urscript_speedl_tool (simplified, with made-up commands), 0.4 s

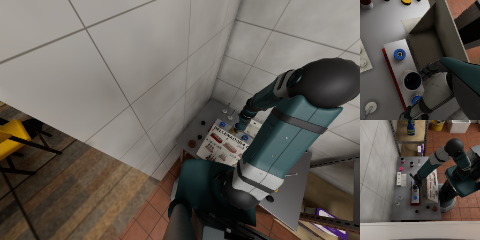R 387 699 393, 10 80 59, -14 60 -79, 88, tips 15 -6 125, 24 101 125, 7 93 126. Base. Camera 931, 0 86 51, 100 0 0

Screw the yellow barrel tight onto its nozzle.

speedl(in_tool([0.005, 0.015, -0.038, -0.01, -0.29, -0.38]), a=5)
rq_move(23)
set_thumb([0.000, 0.000, 0.000])
set_index([0.001, 0.003, 0.002])
set_middle([0.000, 0.019, 0.001])
set_base([0.000, 0.000, 0.000])
